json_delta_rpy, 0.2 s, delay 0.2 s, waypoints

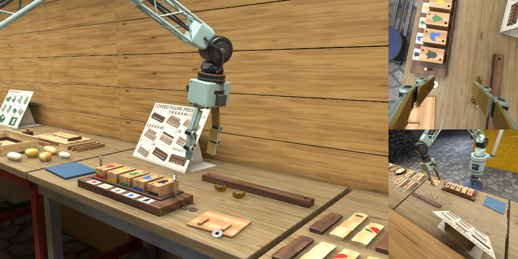R 924 -246 1016, -1 17 -99, 100 2 -1, 100. Base. Camera -4 -1063 1306, 73 66 -17, 67 -74 -1

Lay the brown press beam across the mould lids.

{"arm": {"position": {"x": 131.5, "y": -97.8, "z": -2.5}, "rotation": {"roll": -16.6, "pitch": -1.8, "yaw": 0.0}}, "base": {"forward": 0.0, "left": 0.3, "turn_left": 0.0}}
